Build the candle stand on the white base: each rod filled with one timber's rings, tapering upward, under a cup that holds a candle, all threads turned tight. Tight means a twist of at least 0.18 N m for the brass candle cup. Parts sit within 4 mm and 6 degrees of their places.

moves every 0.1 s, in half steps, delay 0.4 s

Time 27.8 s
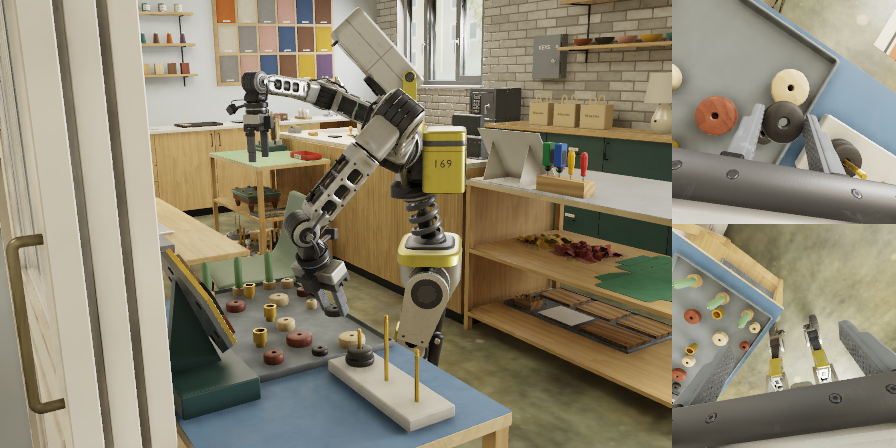C514 R442565724500600500520500598110e489522777 L497628577528591532576500435041e529526573

L522504457
L510506480
hold
L500500500
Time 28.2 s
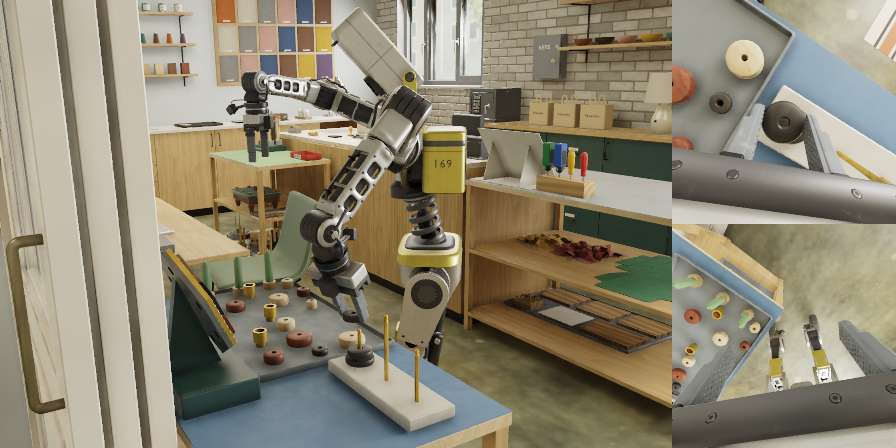C514 R442565724500600500520500598110e489522777 L507624558528591532576500434041e532525573

hold
L500502500
L500506500
L500510500
L500514500
L500518500
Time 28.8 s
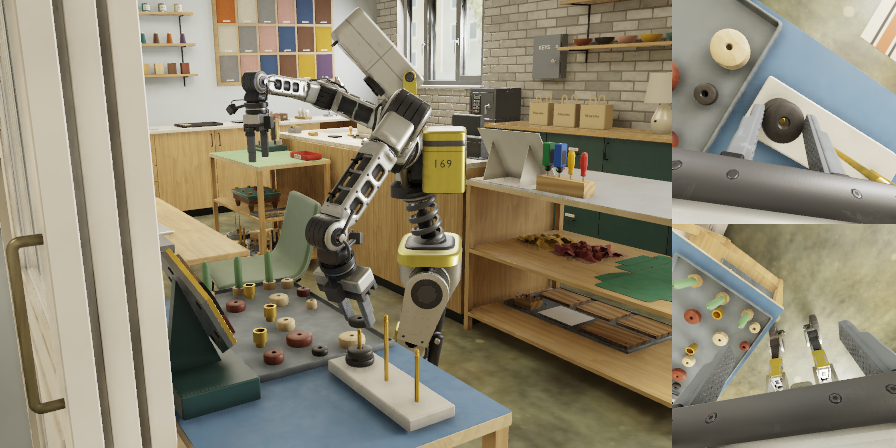C514 R442565724500600500520500598110e489522777 L508625555528591532575500434041e532526573

L500524500
L500526500
L500530500
L500532500
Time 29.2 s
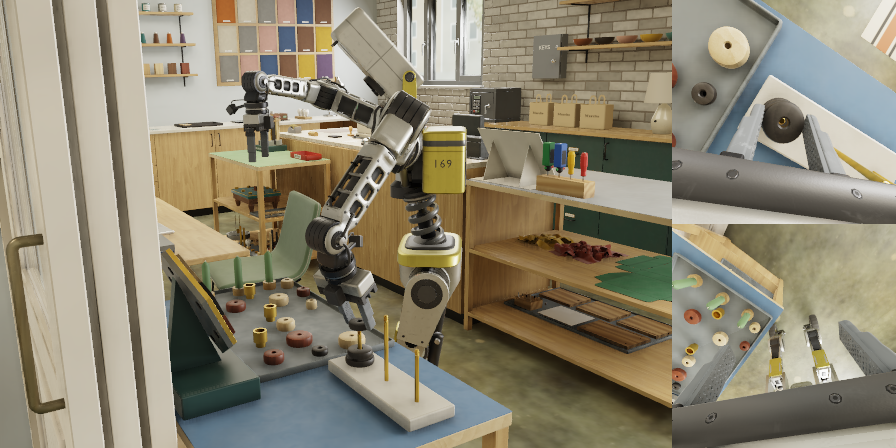C514 R442565724500600500520500598110e489522777 L508627555528591532575500434041e531527573

L499528498
L498520501500500500516
L500510500
L500504500
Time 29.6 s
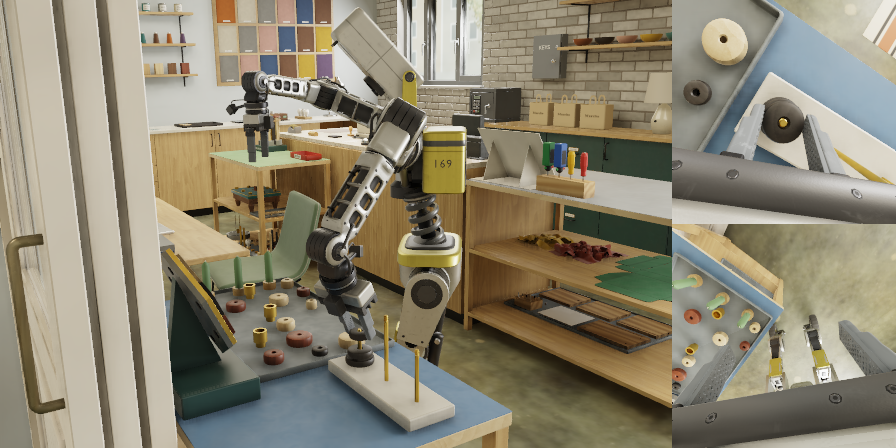C514 R442565724500600500520500598110e489522777 L508634555528591532575500434041e529532571

hold
hold
hold
L498480497
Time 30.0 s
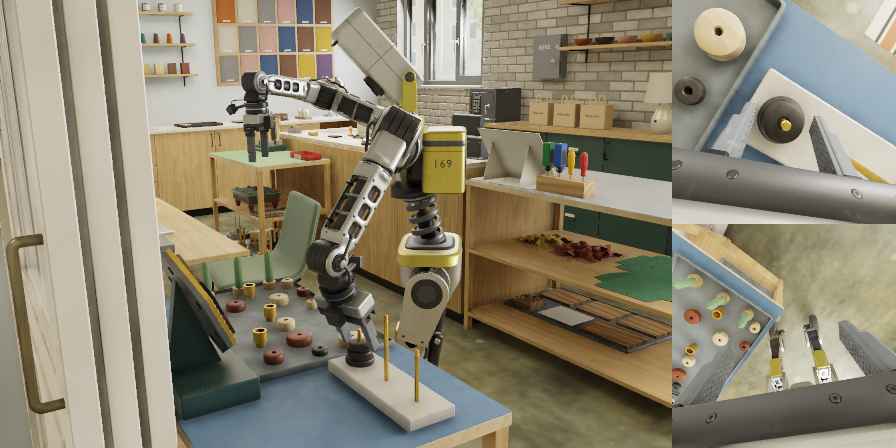C514 R442565724500600500520500598110e489522777 L508637555528591532575500434057e528534571

L492458496500498500500
L480440500500494500500
L467436513500488500495
L454458536500478500500
L446490558500470500500
